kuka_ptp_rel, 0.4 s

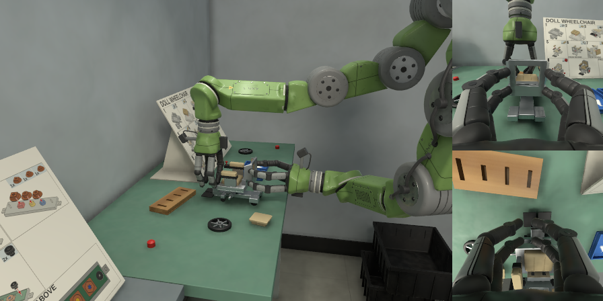R joints -12 30 33 30 143 113 -117, 625 -78 857, 0 0 -100, 4 -100 0, 13, tips 19 -14 147, 18 14 147, -18 14 146, -18 -14 147. L joints -62 2 6 67 -78 -78 -140, 495 -104 886, 100 3 4, 3 -100 0, 54, tips 18 35 146, 18 -36 146, -18 -35 146, -18 34 146. Torso joints 736. Base. Camera 254 813 1245, 32 -90 -29, -94 -34 -1

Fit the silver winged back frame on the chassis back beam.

R: PTP_REL {A1 0.00, A2 -0.17, A3 0.17, A4 0.08, A5 -0.07, A6 0.14, A7 -0.07}
R: GRIP(13.1)
L: PTP_REL {A1 1.26, A2 0.71, A3 -0.01, A4 -0.72, A5 -0.97, A6 1.48, A7 -0.26}
L: GRIP(39.8)
L: SET_ring({ring_x -1.0, ring_y 0.0, ring_z 0.0})
